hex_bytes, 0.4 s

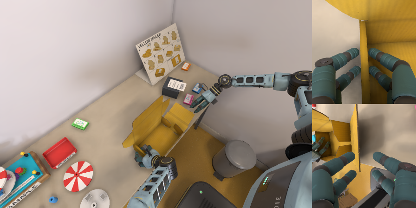R 251 724 508, -64 69 -34, 48 70 52, 29, tips 19 -22 131, 19 23 131, -19 23 131, -19 -22 131. L -52 779 257, -54 69 48, 69 4 72, 15, tips 19 15 131, 19 -16 131, -19 -14 131, -19 17 131. Base. Camera 1595, 2 80 60, 100 -3 0

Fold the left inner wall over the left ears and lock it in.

800800800800800800BF28008008008008008008008008008008008007FF7FE7FB800800800B508008208038007F08008007DA7FE80081D805800800800
